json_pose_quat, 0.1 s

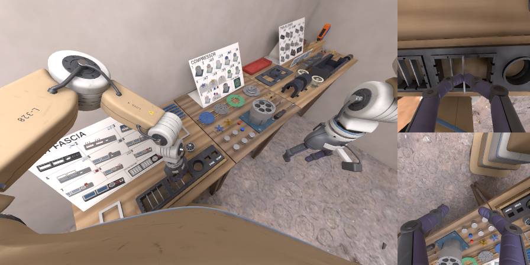R 293 -303 252, 0 0 -100, -9 100 0, 50, tips 0 -34 146, 0 33 147. L 262 102 58, -8 -2 -100, 67 -74 -4, 0, tips 0 7 145, 0 -6 146. Base. Camera 89 4 647, 58 5 -81, 8 -100 0
{"right": {"position": [0.293, -0.303, 0.252], "rotation": [0.001, 0.046, -0.999, 0.001], "gripper": 0.050, "thumb": [0.000, -0.034, 0.146], "index": [0.000, 0.033, 0.147]}, "left": {"position": [0.262, 0.102, 0.058], "rotation": [0.004, -0.932, -0.359, 0.042], "gripper": 0.000, "thumb": [0.000, 0.007, 0.145], "index": [0.000, -0.006, 0.146]}, "base": [0.000, 0.000, 0.000]}

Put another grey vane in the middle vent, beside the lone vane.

{"right": {"rotation": [0.000, 0.046, -0.999, 0.001], "index": [0.000, 0.033, 0.146]}, "left": {"position": [0.262, 0.102, 0.052], "thumb": [0.000, 0.000, 0.142], "index": [0.000, 0.006, 0.141]}}
